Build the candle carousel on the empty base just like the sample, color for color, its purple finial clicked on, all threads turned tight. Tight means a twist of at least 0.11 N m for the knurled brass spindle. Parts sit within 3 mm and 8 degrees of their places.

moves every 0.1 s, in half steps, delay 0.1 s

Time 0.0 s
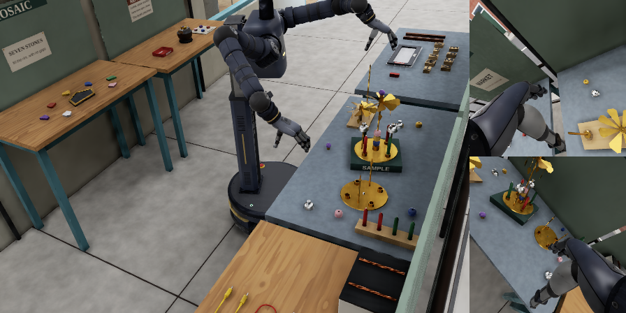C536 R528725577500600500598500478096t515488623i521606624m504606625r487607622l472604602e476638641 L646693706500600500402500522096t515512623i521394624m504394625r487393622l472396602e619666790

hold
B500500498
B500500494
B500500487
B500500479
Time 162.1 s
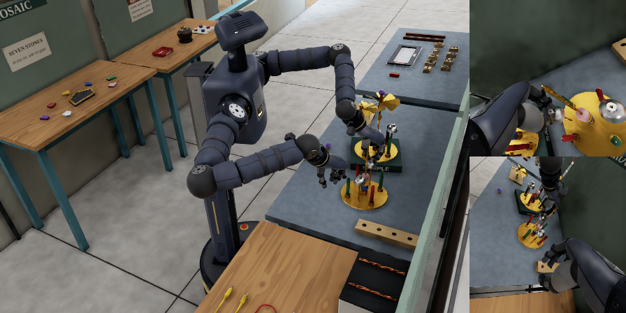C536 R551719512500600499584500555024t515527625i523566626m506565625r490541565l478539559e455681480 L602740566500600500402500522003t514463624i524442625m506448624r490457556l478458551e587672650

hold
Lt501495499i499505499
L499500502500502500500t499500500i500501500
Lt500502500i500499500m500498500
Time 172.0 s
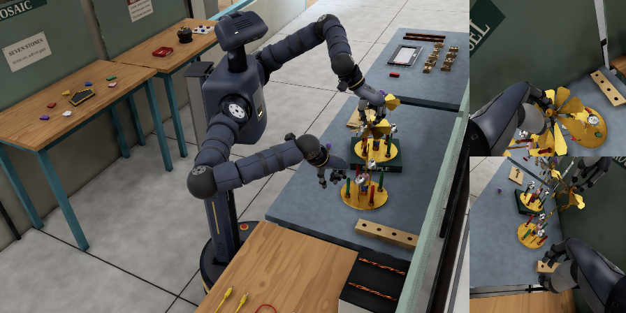C536 R551719512500600500584500555024t515527625i523566626m506565625r490541565l478539559e456682480 L593695554500600501408499538009t515467624i524444625m506443626r490457556l478458551e574640645

L501556503
L500538500e504510497
L500516500
hold
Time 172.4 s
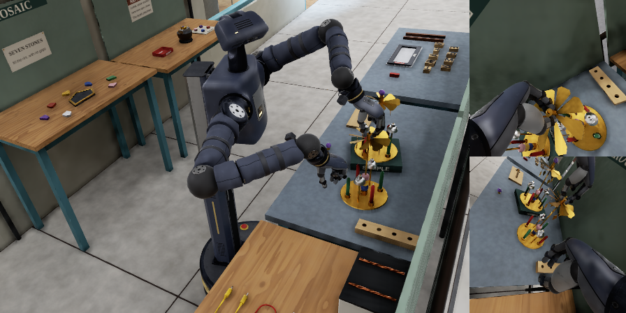C536 R551719512500600499584500555024t515527625i523566626m506565625r490541565l478539559e456682480 L594706554500600500408500539009t515467624i524444625m506443626r490457556l478458551e576645644

L499498502
hold
L501502503
L502506501
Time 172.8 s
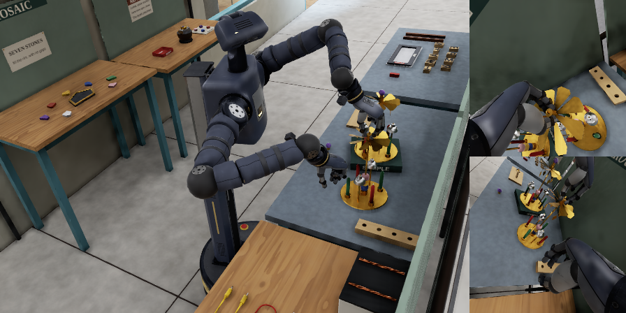C536 R551719512500600499584500555024t515527625i523566626m506565625r490541565l478539559e456682480 L593706554500600500408500539009t515467624i524444625m506443626r490457556l478458551e576644644

L500510500
L499512502
L499512502
L501510503
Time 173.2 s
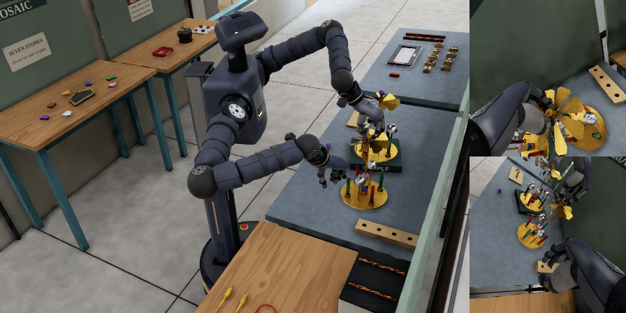C536 R551719512500600500584500555024t515527625i523566626m506565625r490541565l478539559e456682479 L594708554500600500408500538009t515467624i524444625m506443626r490457556l478458551e576645644

L500510500
L500510500
L500510500
L499510502
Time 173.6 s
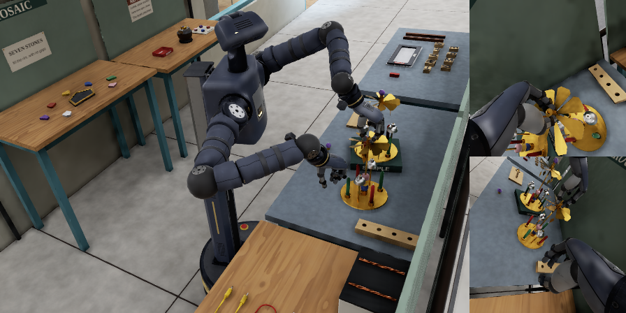C536 R551719512500600500584500555024t515527625i523566626m506565625r490541565l478539559e456682479 L594710554500600500408500539009t515467624i524444625m506443626r490457556l478458551e577646644

L499508502
hold
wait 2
Lt500493498i499503499m500505498
L501500503t501500500i500501500m500501500
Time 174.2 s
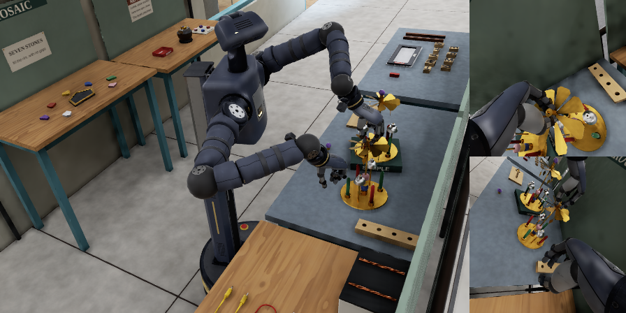C536 R551719512500600500584500555024t515527625i523566626m506565625r490541565l478539559e456682479 L594712554500600500408500539009t515467624i524444625m506443626r490457556l478458551e577647643

L501500503500502500500t500501500i500498500m500498500
Lt500502500i500497500m500497500
L499500502500502500500t499503500i500496500m500496500
L500498500t499508500i500490500m500491500r500501502l500501501
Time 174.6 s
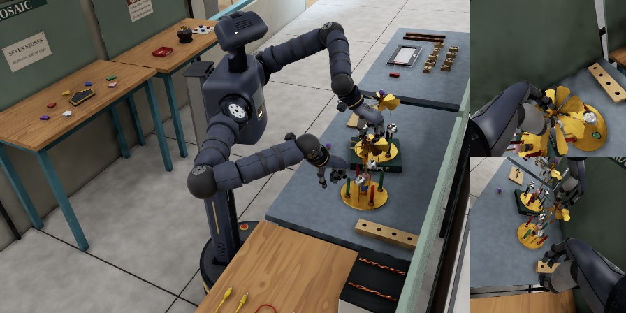C536 R551719512500600500584500555024t515527625i523566626m506565625r490541565l478539559e456682479 L594712555500600500408500539014t516470625i524441626m506440626r490457556l478458551e578647644

L498488499i500490500m500491499r500504504l501502505
L497476501500502500500t500503500r500501505l501501504
L498464504r500501503l501502504
L499460513500504500500r500499504l500501504
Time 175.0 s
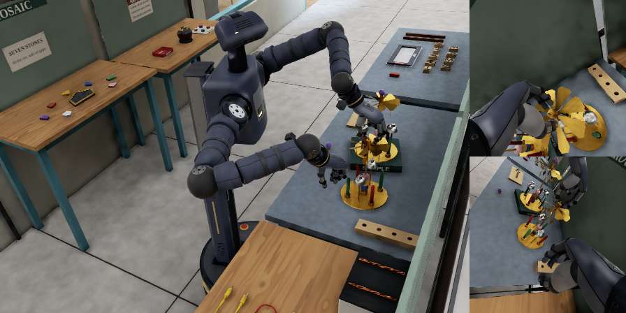C536 R551719512500600500584500555024t515527625i523566626m506565625r490541565l478539559e456682479 L594709554500600500408500540031t515476625i524431626m506431626r490459560l478460554e577646645

L494474531500512500500l500501504e503482541
L491496553498522499500r500499503l500499503e512490568
L486512573498532499500r500500502l501500502e518502593
L482518585498538499500
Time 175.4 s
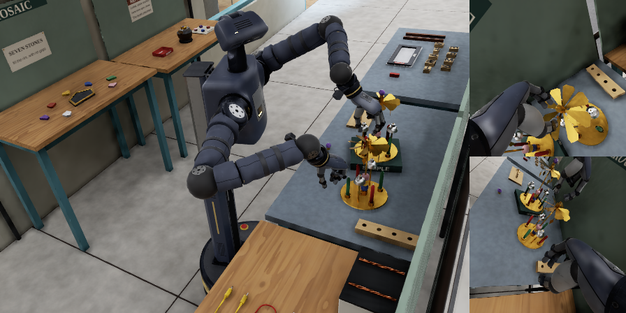C536 R551719512500600500584500555024t515527625i523566626m506565625r490541565l478539559e456682480 L592704560500600500412500548030t515476625i524430626m506430625r490459564l478461559e578643653

L481524588500540500500r500501501
L481528584500540500500r500501501
L480538579500540500500
L482544576499540502500e496538598
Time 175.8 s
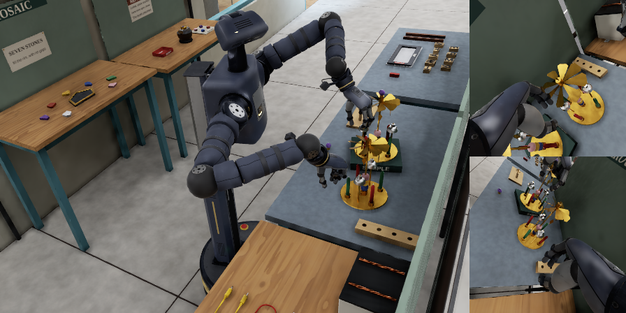C536 R551719512500600500584500555024t515527625i523566626m506565625r490541565l478539559e456681480 L589709579501600499430502571030t515476625i524430626m506430625r490459565l479461560e581648676

L482550576501540503500
L482554576502540501500
L481556573500540500500
L482556571500540500500
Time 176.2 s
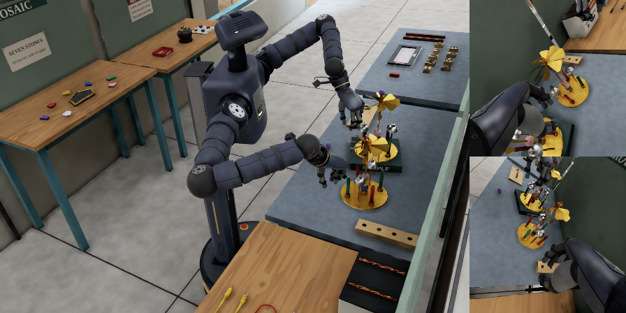C536 R551719512500600500584500555024t515527625i523566626m506565625r490541565l478539559e456681480 L585720595500600499454501589030t515476625i524430626m506430625r490460566l479461560e580657697

L482558571502540501500
L483558569502540501500
L485560570502540501500
L485560570500540500500e465536556
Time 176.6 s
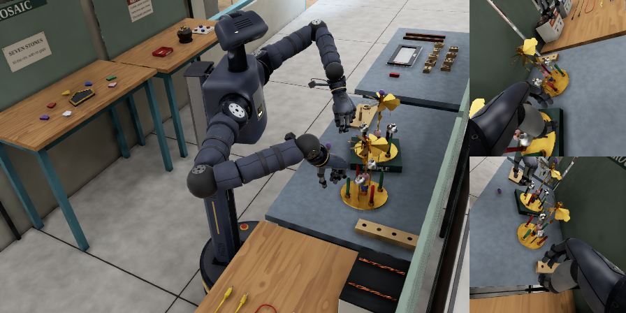C536 R551719512500600500584500555024t515527625i523566626m506565625r490541565l478539559e456681480 L581732610500600499482501598030t515476625i524430626m506430625r490460566l479461560e574668713

L482560571501540498500
L483558569501540498500
L485558566503540499500
L486558558502534501500
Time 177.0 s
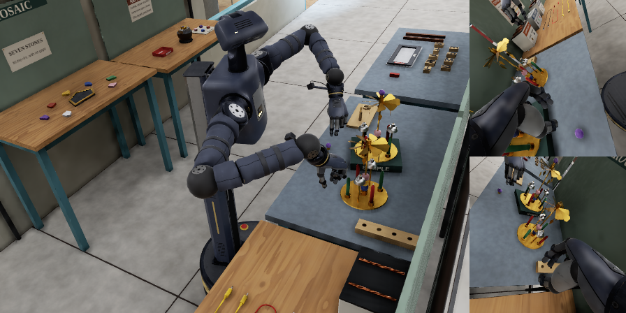C536 R551719512500600500584500555024t515527625i523566626m506565625r490541565l478539559e456682480 L577745626500600499512501599030t515476625i524430626m506430625r490460566l479461560e567676724

L491552538500524500500
L495542520501512498500
L498524508
L499508502500502500500
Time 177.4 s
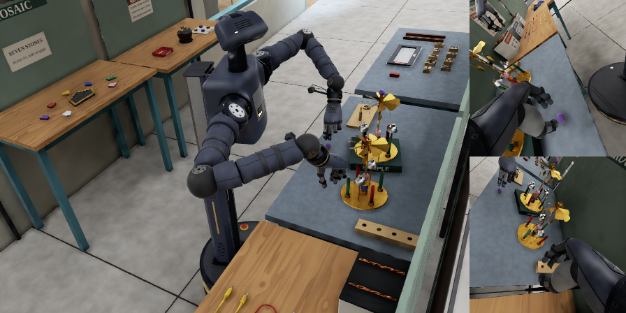C536 R551719512500600499584500555024t515527625i523566626m506565625r490541565l478539559e456682480 L575756634500600500529500596030t515476625i524430626m506430625r490460566l479461560e563681728

hold
hold
L503518499t500501500m500499500
L505536498
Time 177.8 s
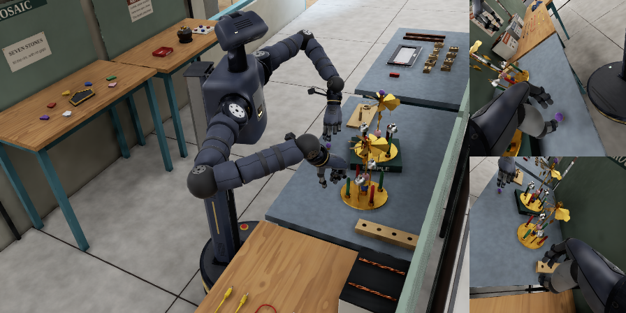C536 R551719512500600499584500555024t515527625i523566626m506565625r490541565l478539559e456682480 L575757635500600500530500595030t515476625i524430626m506430625r490460566l479461560e563682728

L504544500e512510488
L502542501e511504490
L500532500e510508489
L500520500
